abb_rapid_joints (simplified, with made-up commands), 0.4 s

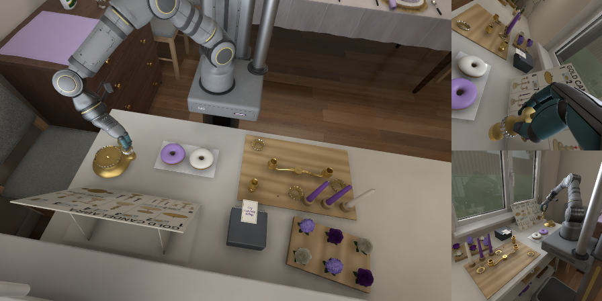R joints 56 35 16 85 29 71 -113, 435 -229 984, 1 0 -100, 53 85 1, 10, tips 12 26 104, 17 49 105, 3 50 105. Torso joints 576. Base. Camera 775 109 1597, -52 -3 -86, -15 99 5
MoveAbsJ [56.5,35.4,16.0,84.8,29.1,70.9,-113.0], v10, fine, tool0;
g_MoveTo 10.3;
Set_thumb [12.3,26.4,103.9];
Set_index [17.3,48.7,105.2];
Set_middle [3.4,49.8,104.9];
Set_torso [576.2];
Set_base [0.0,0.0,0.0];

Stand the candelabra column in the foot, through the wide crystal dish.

MoveAbsJ [60.4,51.9,12.1,61.2,25.8,80.9,-114.7], v300, fine, tool0;
g_MoveTo 0.0;
Set_thumb [14.3,43.2,98.2];
Set_index [16.7,37.1,100.5];
Set_middle [3.3,44.4,102.9];
Set_base [-0.1,0.1,0.0];
